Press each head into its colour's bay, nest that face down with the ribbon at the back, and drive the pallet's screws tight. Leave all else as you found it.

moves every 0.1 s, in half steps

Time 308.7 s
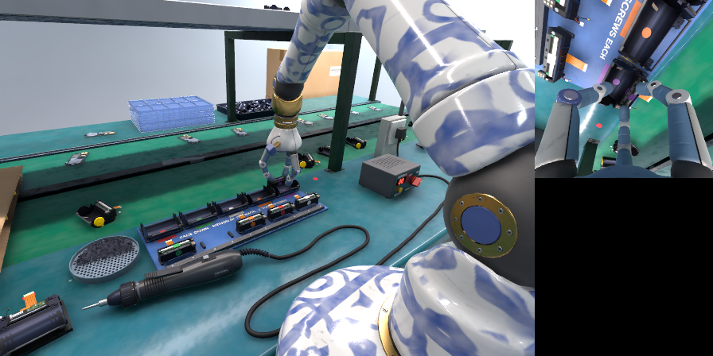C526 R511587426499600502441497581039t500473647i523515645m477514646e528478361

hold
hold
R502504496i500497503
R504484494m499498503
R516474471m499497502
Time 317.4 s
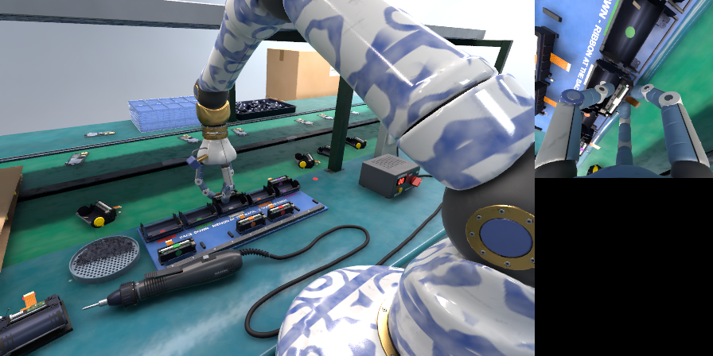C526 R471589405504600493442508581029t500475647i517512646m483512645e507482352

Rt500497500i508502501m493502501
Rm496501501
R506488498502500502500
R513470491504500504500m498500500
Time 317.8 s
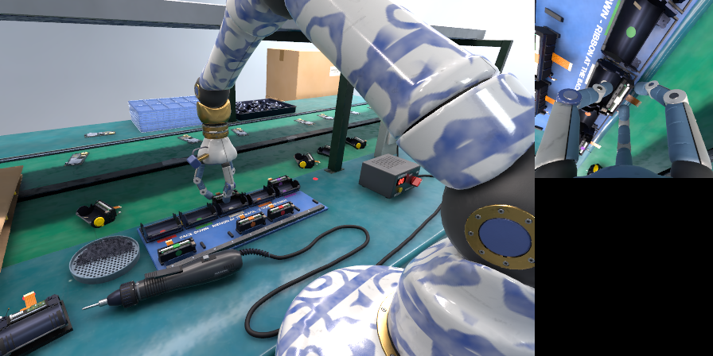C526 R472588404503600494441506581037t500473647i523513647m478513646e507481351

R521468487506500504500m499500500
R527488484508500505500
R523510488508500505500
R514518493
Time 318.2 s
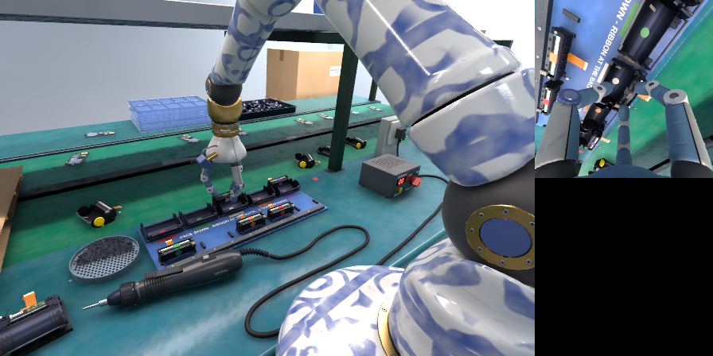C526 R476586402499600500441499581037t500473647i523513646m477513646e511474347

R504518496
R504522496
R504526496i501500501m499500501
R504526494
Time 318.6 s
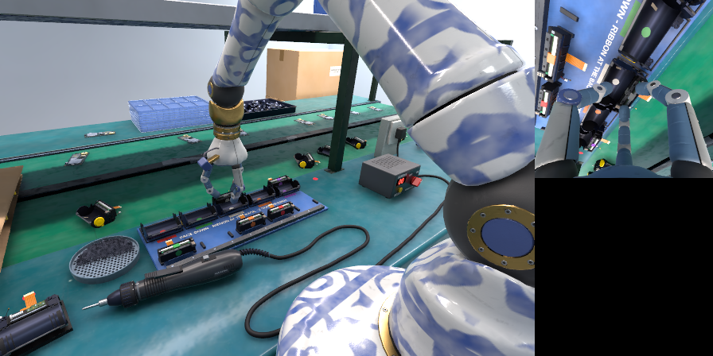C526 R477587402498600502441497581038t500473647i523514646m477514645e511473347

hold
R504526494m499499502
Ri501498502
hold
R502526496m499498503
Rm498498503
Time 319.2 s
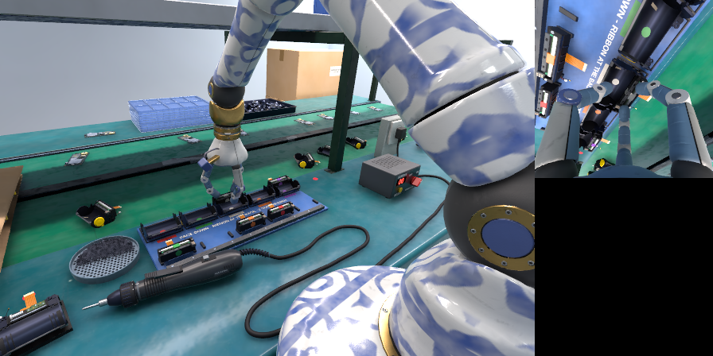C526 R477587402498600502442497581038t500473647i523514646m477514646e512473347

Ri501498503
R502514494
R502492496i501498503
R509480483
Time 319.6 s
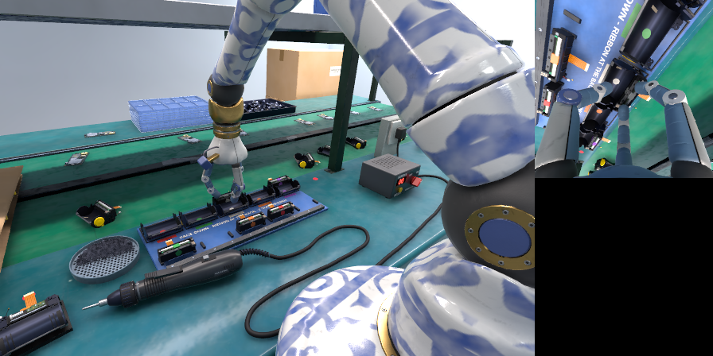C526 R477585401499600501441498581039t500473647i524513648m476513648e512472346

R523472458
R536478437i499501499m501500499
R537494431i499501498
R534504438
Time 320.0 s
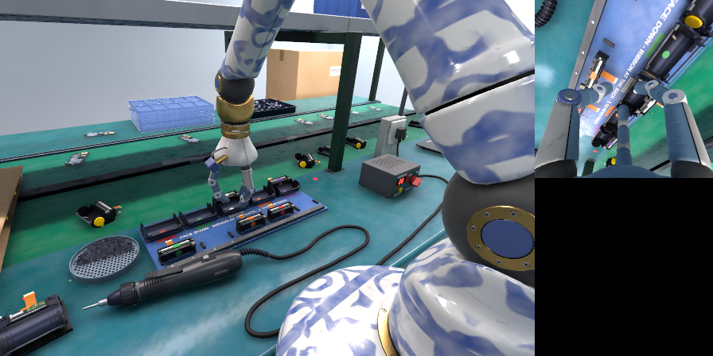C526 R484583389499600501441499581038t500473647i523513647m476513647e516464339

R530506446
R523506458
R516504471m500501499
R509502483
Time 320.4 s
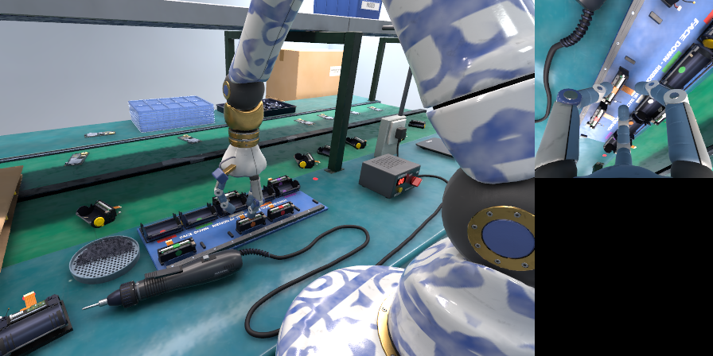C526 R488583381499600501441499581038t500473647i523513647m477513647e519460335

hold
hold
hold
hold
hold
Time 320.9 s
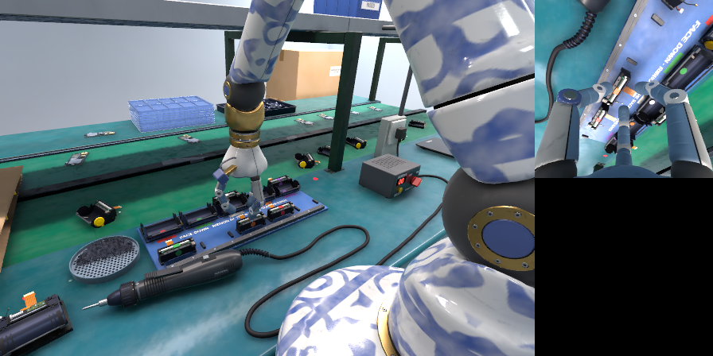C526 R489583380500600500441500581038t500473647i523513647m476514646e519460335

R500518500t500501500i498499500m501500500
R502534498t500505498i494497498m505497498
R500534500t500502500i498499500m501499500
R500522500t500502499i497499499m502499499
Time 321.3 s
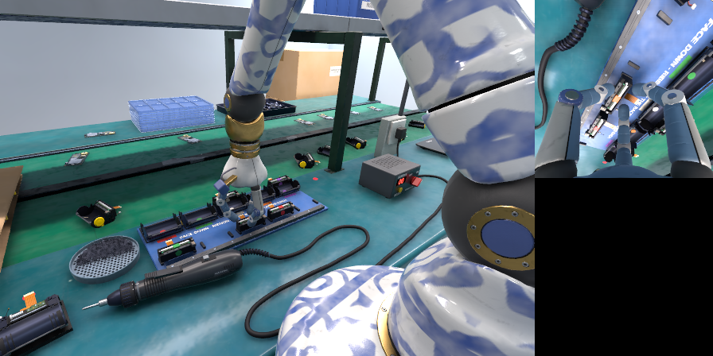C526 R489589380500600500441500581032t500476646i520511646m479512646e517462337

R500510500500500500500t500504499i495497498m505497499
Rt500500501i501501501m500500501
Rt500499501
hold
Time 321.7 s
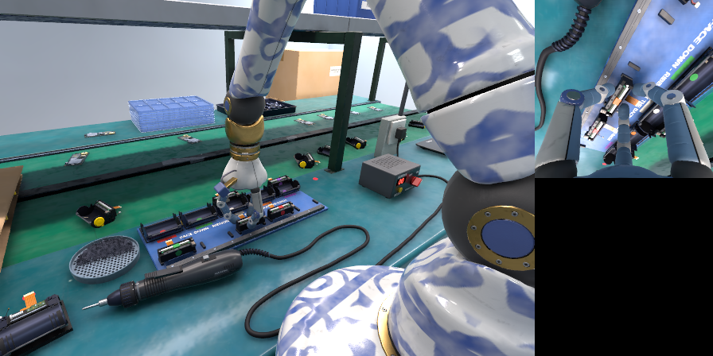C526 R489590380500600500441500581032t500476647i520512647m479512646e517463338

Rt500502500i498499500m501499500
R500502500t500505500i495497500m504498500
hold
R500502500t500505500i496497500m504498500
Rt500499500i500500499m504497500
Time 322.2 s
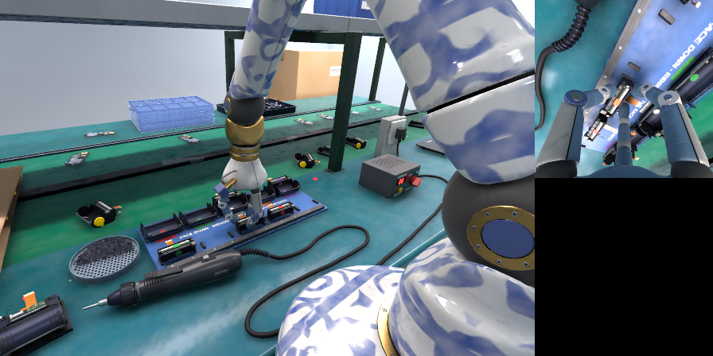C526 R489590380500600500441500581024t500480647i517510647m482511647e516463338

Rt500503499i496498498m502498499
Rt500506497i492495496m506496497
Rt500509496i491494496m506496496
Rt500508497i494494497m506495497
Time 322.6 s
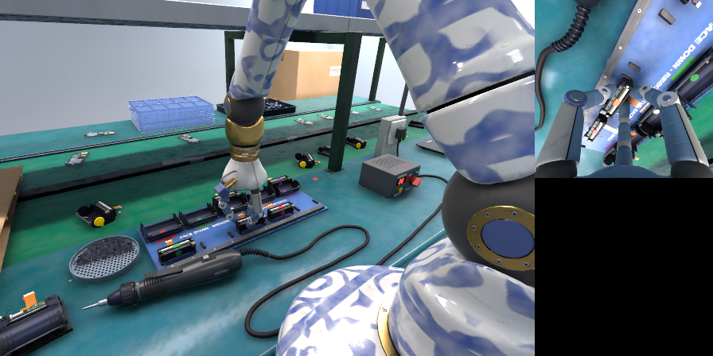C526 R489590380500600500441500581019t500480646i513509645m486510646e516463338

Rt500508497
R500494500t500507497i497494498m503495498
R500466500
R500438506
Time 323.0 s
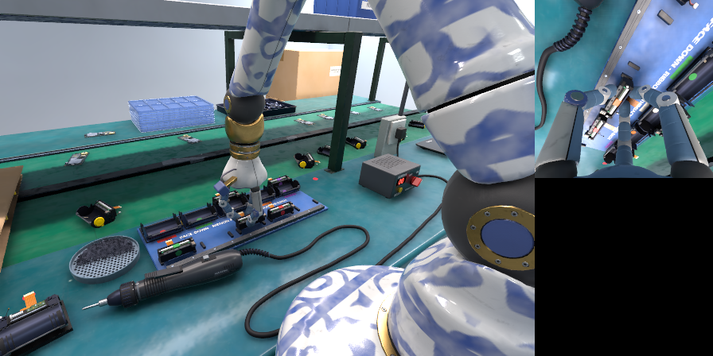C526 R489588380500600500441500581019t500480646i513509646m486509645e517462337

R501436536498500502500i494495497m504496497
R501452570496500504500
R503476594494500504500
R503492604494500506500
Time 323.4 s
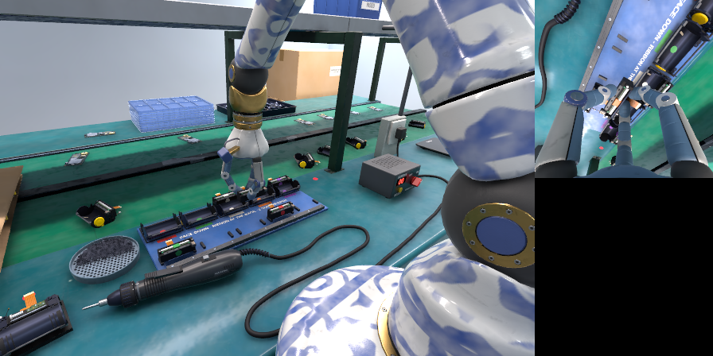C526 R489577393497600497441501581017t500480646i511509645m487509644e521462340

R501500606494500506500
R501504604496500506500
R502516584498500506500i497494498m503496499
R502530558
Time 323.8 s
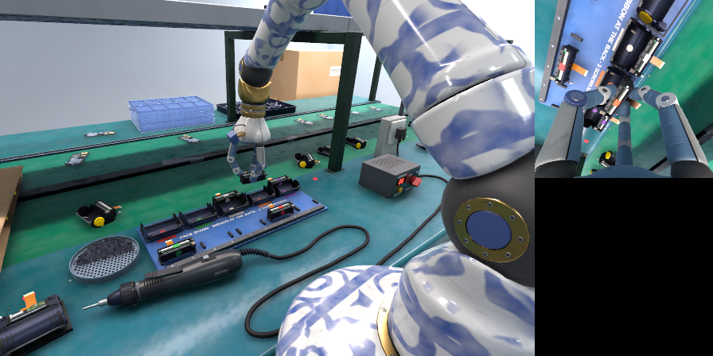C526 R488578412493600494441501581017t500480646i511509645m487509644e522474354

R500532530500500502500
R499528512
R500516500
hold
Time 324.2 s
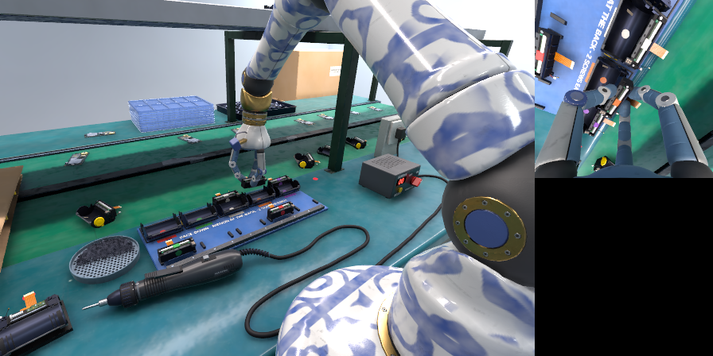C526 R489584417492599493441501581017t500480646i511509645m488509645e521479358

hold
hold
hold
R498502500494498498500
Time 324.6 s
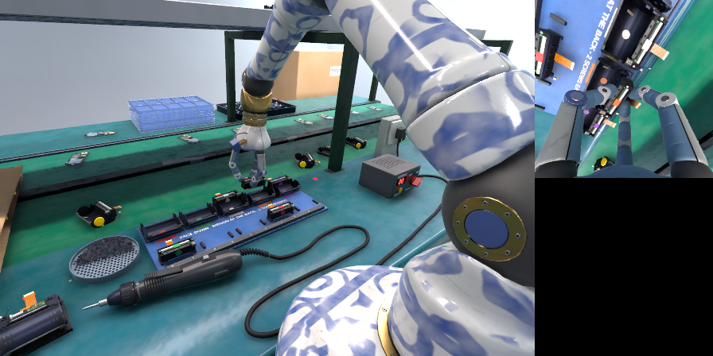C526 R489584417492599493441501581017t500480646i511509645m488509645e521478358

R496506500488498497500
R498508500
R500508498
R502504500
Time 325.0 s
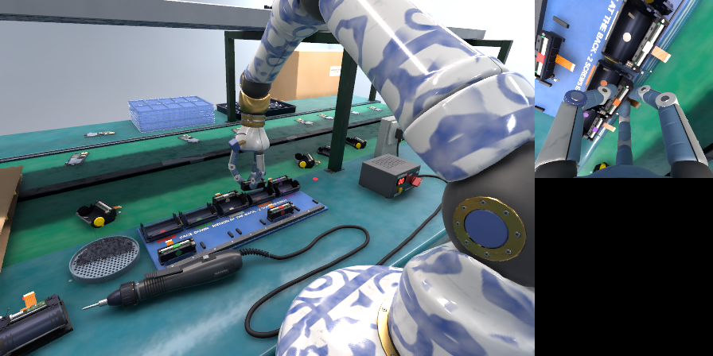C526 R488586417494599488441506580017t500480646i511509645m488509645e520482360

R502502502
R502502502500500498500
R500502500504500494500
R498502500505500492500i497493497m502495498
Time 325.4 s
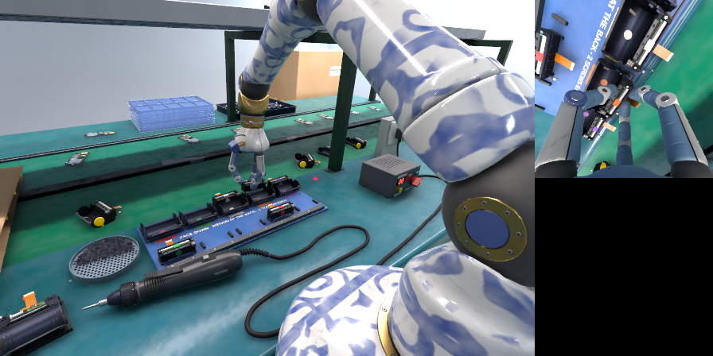C526 R488587417496599489441506580017t500480646i511509645m488509645e519482360

R498502498507500491500
R500504498507500491500
R498506498505500492500i496496497m503497498
R498508500
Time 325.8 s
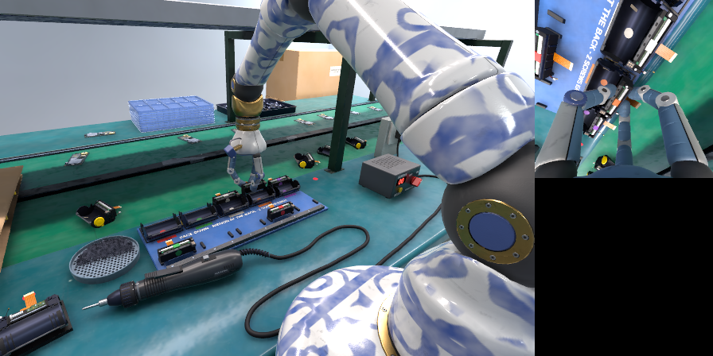C526 R488588417502600493441506581017t500480647i511509645m488509645e516482358

R500510500
R500508500
R500506498
hold
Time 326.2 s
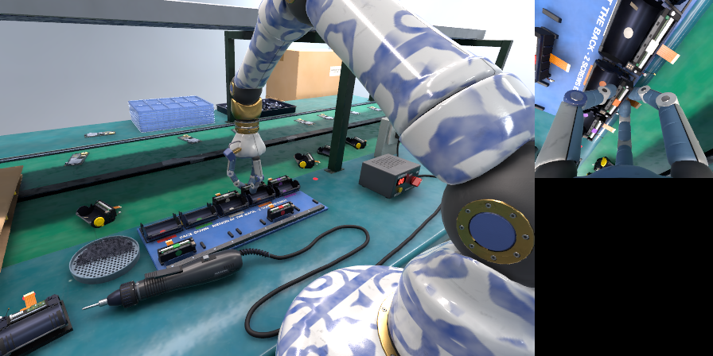C526 R488589417502600493441507581017t500480646i511509645m488509645e515483358

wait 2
Rt500504499i498497499m501498499
Rt500499500i499500500m501500500
Ri501500500m499500500
Rt500499500i502501500m498501500
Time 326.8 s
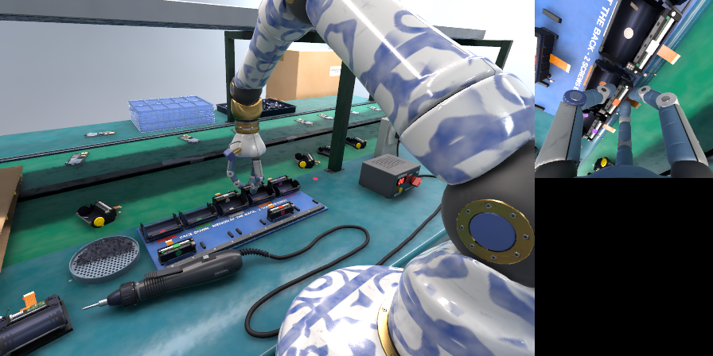C526 R488589417502600493441507581019t500478647i511509645m488509645e515483358

Rt500498500i503501500m497501500
Rt500497500i503501500m497502500
Rt500494500i508503501m493503501
Rt500496499i509503501m493503501
